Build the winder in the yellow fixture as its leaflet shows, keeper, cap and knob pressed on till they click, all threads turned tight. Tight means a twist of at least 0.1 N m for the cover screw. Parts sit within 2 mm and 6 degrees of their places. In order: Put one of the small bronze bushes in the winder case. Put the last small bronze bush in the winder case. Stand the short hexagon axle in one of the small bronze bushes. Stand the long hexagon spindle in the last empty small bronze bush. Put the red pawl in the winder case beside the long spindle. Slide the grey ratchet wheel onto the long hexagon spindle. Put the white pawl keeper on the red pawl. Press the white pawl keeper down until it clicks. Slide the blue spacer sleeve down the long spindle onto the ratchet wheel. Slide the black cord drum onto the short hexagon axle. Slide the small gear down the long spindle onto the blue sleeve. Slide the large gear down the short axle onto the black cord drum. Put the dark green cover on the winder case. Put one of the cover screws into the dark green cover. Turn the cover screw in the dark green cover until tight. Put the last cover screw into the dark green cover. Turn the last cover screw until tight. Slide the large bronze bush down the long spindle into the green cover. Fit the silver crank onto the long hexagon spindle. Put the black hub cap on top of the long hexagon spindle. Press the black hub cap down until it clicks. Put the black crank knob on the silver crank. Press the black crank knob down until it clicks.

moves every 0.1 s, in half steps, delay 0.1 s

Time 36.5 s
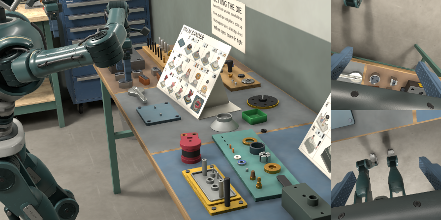C523 R455643676501600500531500405110e452599601 L374636795500600499469501595110e300597796

hold
B501501497
B502505491
B505510482
B507516472
B510520463
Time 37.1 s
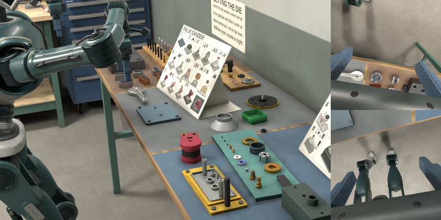C523 R456643675501600500528500404110e451599601 L379636797500600500472500596110e304597800

B512524455
B514527448
B516530443
B517533439
B518534436
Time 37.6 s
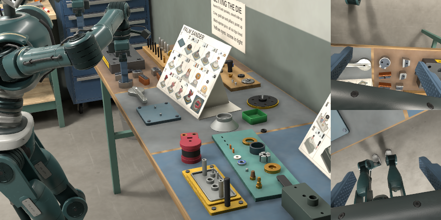C523 R456643671501600500509500400110e438599599 L404636806500600499491500600110e329597821

B519535433
B519535433
B519535434
B518534436
B517532439
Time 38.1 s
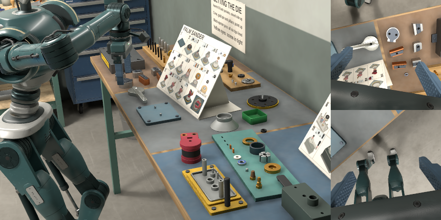C523 R457643666501600500484500401110e421599601 L440636810499600500516501599110e371597843

B515529444
B514526450
B512523457
B510519464
B507514473
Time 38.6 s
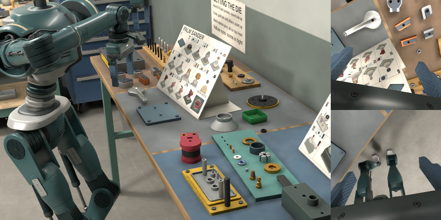C523 R456643662501600500465500406110e408599606 L467636806499600500535501594110e408597853

B504509482
B502505492
hold
hold
hold
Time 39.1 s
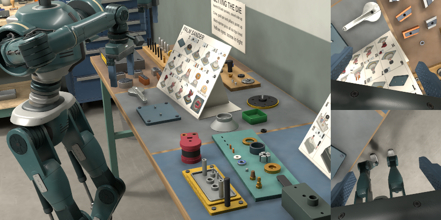C523 R456643662500600500461500408110e404599608 L473636805499600500539501592110e419597854

hold
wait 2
L501500502500498500500
L505498504499492498500
L510496506498484497500e501508502
L514496508497476495500e502514503
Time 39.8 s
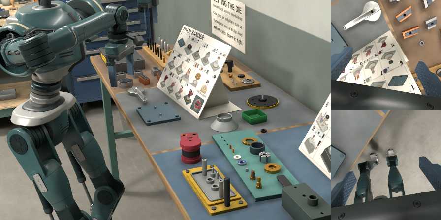C523 R456643662501600500461500408110e404599608 L474636805500600499535501594110e418597854

L519494512496468493500e502516503
L522492515496460493500e502516503
L526492517493454492500e502518503
L530490520491448492500e502520503
L532490523491442492500e503524505
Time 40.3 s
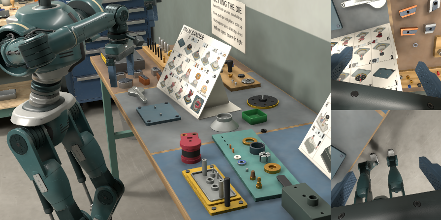C523 R456643661500600500461500408110e404599608 L480634809508600496500504600110e419602855

L535490526491436492500e509526504
L536488528486432492500e506524503
L536488530484428493500e506526503
L537488532483422494500e511530503
L538490534482420492500e514530501
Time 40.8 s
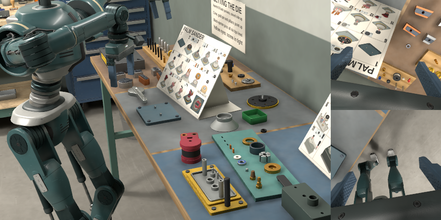C523 R456643662501600500461500408110e404599608 L489631816518598492447516583110e420608856

L540488534480418493500e512522500
L539488535476418495500e512522500
L539488535475418496500e518524499
L537488536475418496500e518520499
L534490536476418498500e518518499
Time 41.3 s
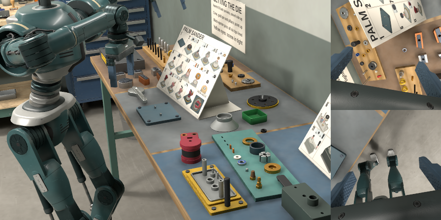C523 R455643662500600500461500408110e404600608 L499628825529595491407530518110e424615856

Re499502498 L533490534476420498500e520518495
L532490532474422499500e519514494
L530490532473426497500e519510494
L527490531476430498500e518512495
Re499502498 L524488530476434498500e518508495
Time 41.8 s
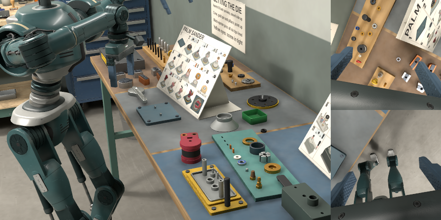C523 R456643662500600500461500408110e404600608 L508625835537593493422527443110e430619855

L522490527477438500500e517508493
L519490526478442499500e518502495
L517492522481448499500e511502496
L514492520483454498500e511502496
L513492518486460499500e510500497
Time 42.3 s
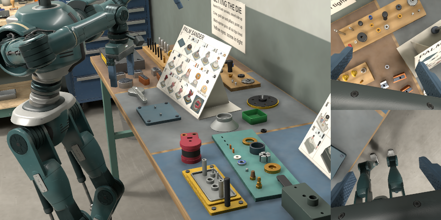C523 R456643662501600500461500408110e404600608 L514622842542591496467511406110e434620854

L511494515487466498500e510498497
L509494511490474499500e505502497
L505496509493482500500
L503498505497490499500
L501500502499496498500
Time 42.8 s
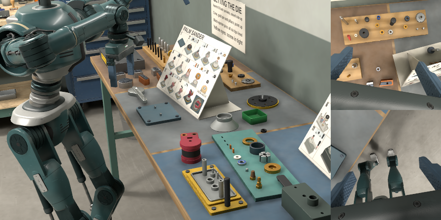C523 R456643662501600500461500408110e404600608 L517620846543590498495501400110e437620853

hold
hold
L503500501
L522500506
L545500511
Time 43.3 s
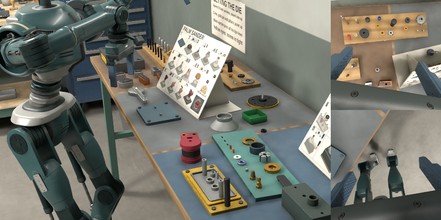C523 R456643662501600500461500408110e404600608 L517620846544590499497500400110e436620853

L572500517
L591502522500500500460
L599512524500500500460
L596526523500498500460
L583554520500498500460
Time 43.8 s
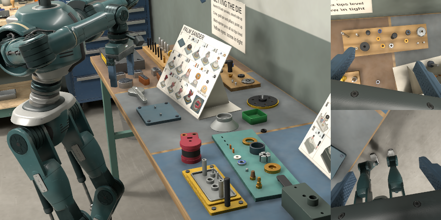C523 R456643662501600500461500408110e404600608 L537621851543590498497500400097e450612848

L566578515502500499460
L547594514502500499460
L534602511501500497465
L524606505
L516606504
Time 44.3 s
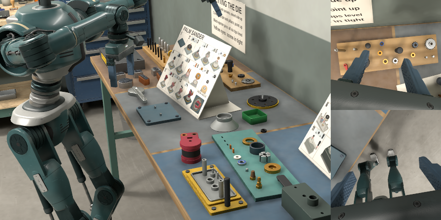C523 R456643662501600500461500408110e404600608 L553642855543590499497500400052e458612842

L512608505
L508606502
L505606501
L504604500e510516494
L503598501e516516488
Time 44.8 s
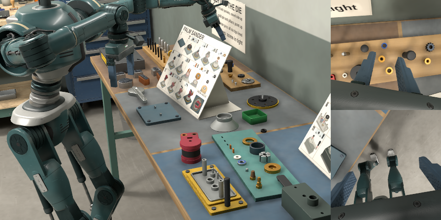C523 R456643662501600500461500408110e404600608 L556675856544590499497500400035e459619841

L502584499
L500566500
L500544500
L498522501
hold
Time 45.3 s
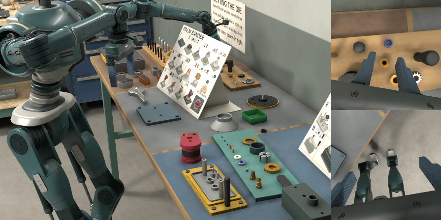C523 R456643662500600500461500408110e404600608 L556693856544590499498500400035e462623839

hold
hold
hold
L498514497503500501500
L497526495
L497528495503500501500
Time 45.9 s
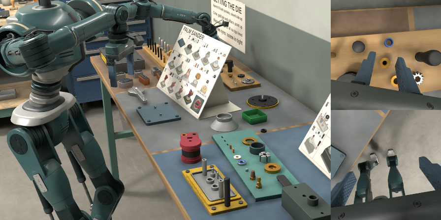C523 R455643662501600500461500408110e404600608 L556696856543590500497501400035e462624839

L497524499
L500514500
L501506502
L500502500
hold
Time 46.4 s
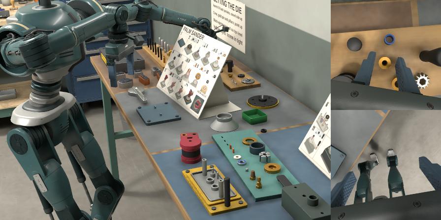C523 R456643662501600500461500408110e404600608 L556700856543590500498502400035e463625838

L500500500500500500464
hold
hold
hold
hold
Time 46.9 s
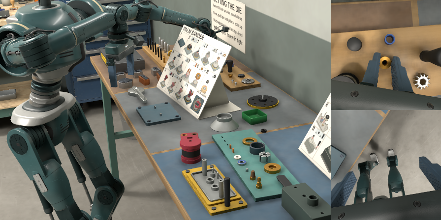C523 R456643662500600500461500408110e404600608 L556700856543590500498501400019e463625838

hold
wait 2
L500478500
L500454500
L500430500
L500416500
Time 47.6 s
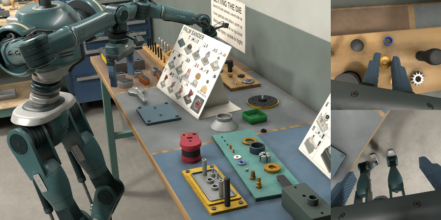C523 R456643662500600500461500408110e404600608 L556691855543590500497502400020e461622840

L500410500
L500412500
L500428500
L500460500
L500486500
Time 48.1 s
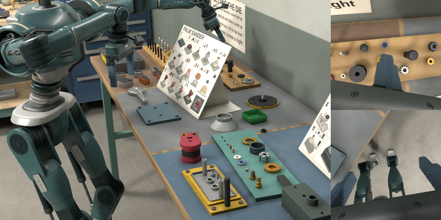C523 R455643661500600500461500408110e404600608 L556671855544590500498502400000e458618842

hold
hold
L498514501500500500536
L497532502
L497556502
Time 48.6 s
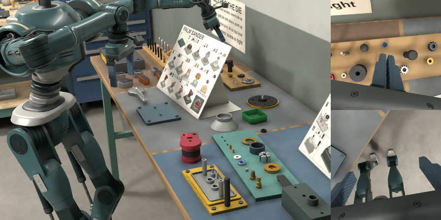C523 R456643662501600500461500408110e404600608 L555674856543590500498502400011e458618843

L497570502
L498572501
L498566501
L500552500
L500536500
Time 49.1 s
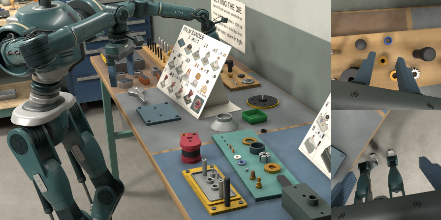C523 R456643662501600500461500408110e404600608 L555691856543590500498502400036e459622841

L500518500
L499504498
hold
hold
L500514500
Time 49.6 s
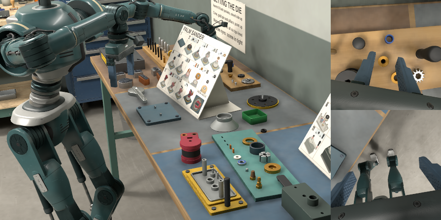C523 R456643662501600500461500408110e404600608 L555694856543590500498501400036e460623840

L499526503
L499528503
L498522501
L500512500
L500504500
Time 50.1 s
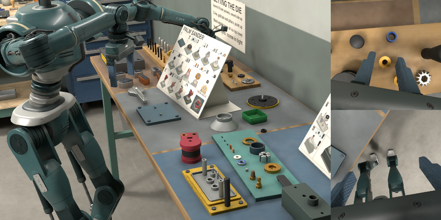C523 R456643662501600500461500408110e404600608 L554700856543590500498501400036e461625839

hold
L500500500500500500464
hold
hold
hold
hold
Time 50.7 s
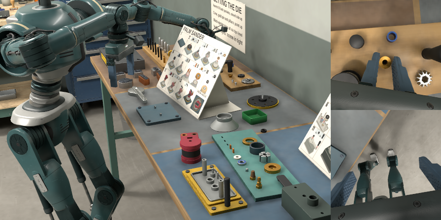C523 R456643662500600500461500408110e404600608 L554700856543590500498501400020e462625839

hold
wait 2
L500480500
L500456500
L500430500
L500416500
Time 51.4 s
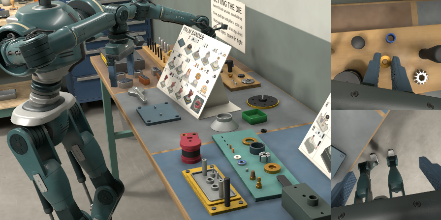C523 R456643662500600500461500408110e404600608 L555695856543590500497501400019e460624840

L500410500
L500412500
L500430500
L500450500
L500474500
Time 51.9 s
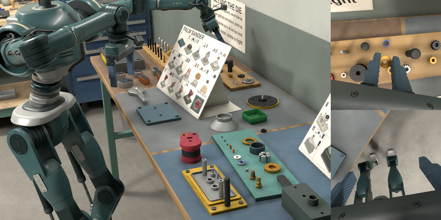C523 R455643662500600500461500408110e404600608 L555673856543590500498502400019e457618843

hold
hold
hold
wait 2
B502497500
B506492500
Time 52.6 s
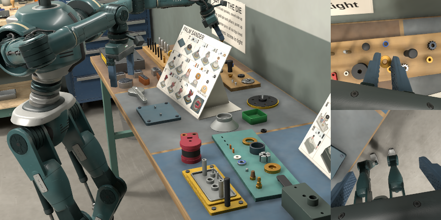C523 R456643662501600500461500408110e404600608 L555669856543590500498501400019e457618843

B510487500
B514482500
B518478500
B521473499
B524470499
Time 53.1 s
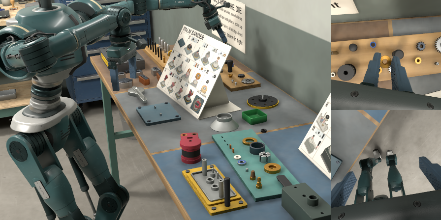C523 R459643648501600499461500408110e408600594 L558670843543590500497501400019e460618830

B526467500
B528465500
B528464499
B528464499
B528465500
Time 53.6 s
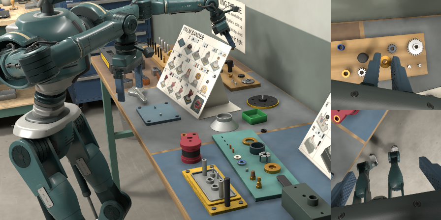C523 R465643627500600500460500408110e413600576 L565669821543590500497502400019e466618811

B527466500
B526468500
B523470499
B520474499
B517478500
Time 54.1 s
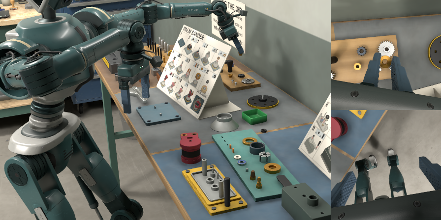C523 R471643603500600500460500408110e419600550 L571669797543590500497502400019e473618785

B514483500
B510488500
B505493500
hold
hold
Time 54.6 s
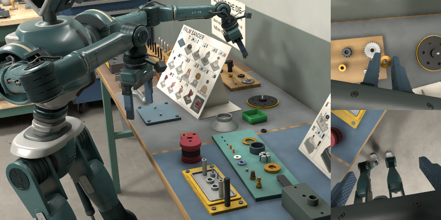C523 R473643596500600500460500408110e421600543 L573669790543590500497502400019e475618778

hold
hold
hold
hold
L510500478500504500500
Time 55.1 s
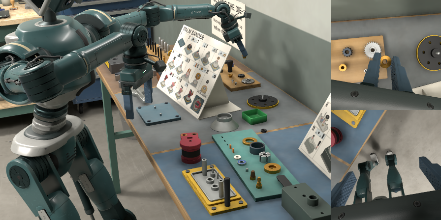C523 R473643597501600500460500408110e421600543 L573669791543590500497502400019e475618778

L522500453500508500500
L532500427500512500500
L535500408500516500500
L537500396500518500500
L533500393500520500500
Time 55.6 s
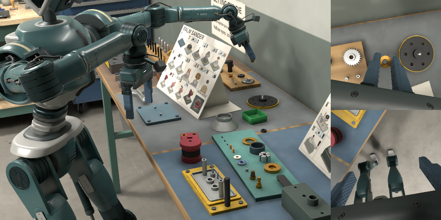C523 R473643597501600500460500408110e421600543 L580670773543590495487501401019e480618774

L530500391500520500500
L525500391500522500500
L521498391500522500500
L517498389499522498500
L514500388499522498500
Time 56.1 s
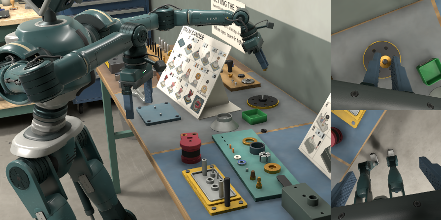C523 R473643597500600500460500408110e421600543 L587670743541590487467501406019e490619765

L508500389500524500500
Re500500500 L503500388500524500500e529494458
L500500387500524500500
L496500387500524500500
L491502388498524501500
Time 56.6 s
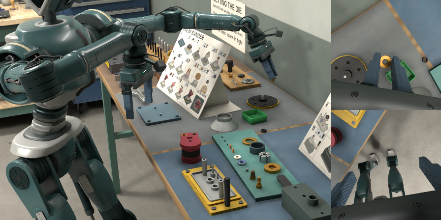C523 R473643597501600500460500408110e421600543 L589670712538590478447502415019e497618754

L487502388498524501500
L481502391500524500500
L476502389500526500500
L474500390500526500500
L469500393500524500500
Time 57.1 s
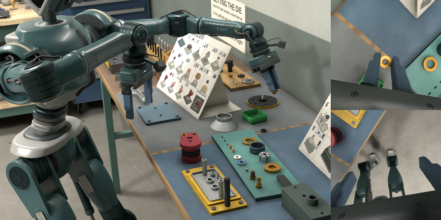C523 R473643597500600500460500408110e421600543 L584670682531590470429501430019e503619741

L465502394499524498500
L461502396497526499500
L458502398498526501500
L453502398500524500500e508494449
L448502401500524500500
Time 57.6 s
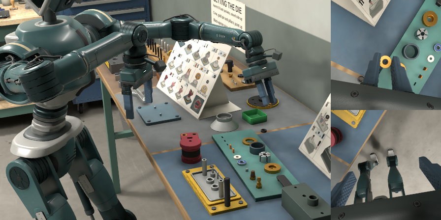C523 R473643597500600500460500408110e421600543 L572671650522590462413501451019e507620725

L444502403500524500500
L441504405500524500500
L437504407500522500500
L435502410500522500500
L432504412500522500500
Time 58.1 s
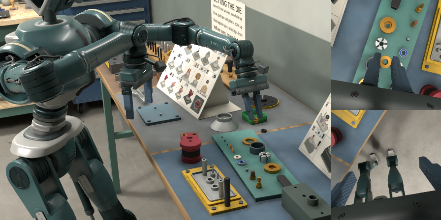C523 R473643597500600500460500408110e421600543 L555672624513590459404501471019e508620710

L429506416500522500500
L424508419498522501500
L420510421498522501500
L418512425500520500500
L419516431500518500500
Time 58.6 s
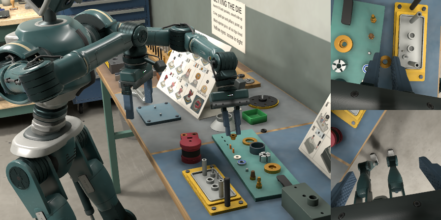C523 R473643597500600500460500408110e421600543 L537674604505590456401501490019e506621699

L421524439500516500500
L433530451500514500500
L460534470500510500500
L484536488
L497522499498502501500
